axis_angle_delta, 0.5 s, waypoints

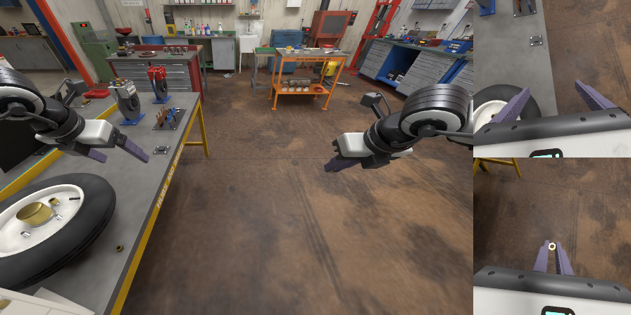R 479 -289 1021, 42 0 -91, 0 -100 0, 16. L 499 340 1041, 43 0 -90, 0 -100 0, 118. Base. Head 0 43. Camera 152 0 1365, 73 0 -68, 0 -100 0

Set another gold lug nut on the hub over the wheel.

right position: 0.1 0.1 -0.1; rotation: -0.13 0.99 -0.05 0.1; gripper: 0.0
left position: 0.0 0.1 0.0; rotation: -0.10 0.99 -0.02 0.1
base: 3.5 0.2 7.4
